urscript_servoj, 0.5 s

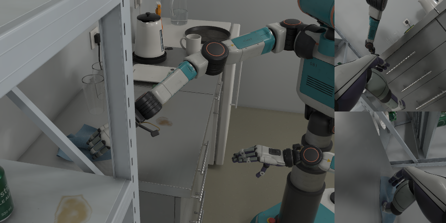R joints 91 13 -113 30 62 -31 8, 843 -239 884, 34 -55 -76, 89 45 6, 53, tips 13 16 121, 21 85 123, 4 82 122, -13 79 120, -28 80 106. L joints 11 44 -54 126 -14 -24 45, 384 -9 778, 43 -43 -80, -56 56 -61, 93, tips 15 10 122, 21 -103 119, 4 -105 123, -13 -106 119, -28 -102 98. Torso joints 353. Camera 1182 701 1635, -46 -72 -52, -85 53 1
servoj([1.5795, 0.2237, -1.9791, 0.5251, 1.0816, -0.5402, 0.1355]) # right
rq_move(111) # right
set_thumb([0.013, 0.016, 0.121]) # right
set_index([0.021, 0.085, 0.123]) # right
set_middle([0.004, 0.082, 0.122]) # right
set_ring([-0.013, 0.079, 0.120]) # right
set_little([-0.028, 0.080, 0.106]) # right
servoj([0.1883, 0.7643, -0.9429, 2.2024, -0.2478, -0.4104, 0.7912]) # left
rq_move(0) # left
set_thumb([0.015, 0.010, 0.122]) # left
set_index([0.021, -0.103, 0.119]) # left
set_middle([0.004, -0.105, 0.123]) # left
set_ring([-0.013, -0.106, 0.119]) # left
set_little([-0.028, -0.102, 0.098]) # left
set_torso([0.353])

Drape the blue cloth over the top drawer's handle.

servoj([1.5639, 0.2139, -1.9719, 0.4920, 1.0965, -0.5236, 0.1102]) # right
rq_move(255) # right
set_thumb([0.020, 0.063, 0.104]) # right
set_index([0.020, 0.050, 0.117]) # right
set_middle([0.004, 0.059, 0.118]) # right
set_ring([-0.013, 0.073, 0.120]) # right
set_little([-0.028, 0.074, 0.107]) # right
servoj([0.1909, 0.7639, -0.9443, 2.2019, -0.2458, -0.4116, 0.7908]) # left
set_middle([0.003, -0.106, 0.123]) # left
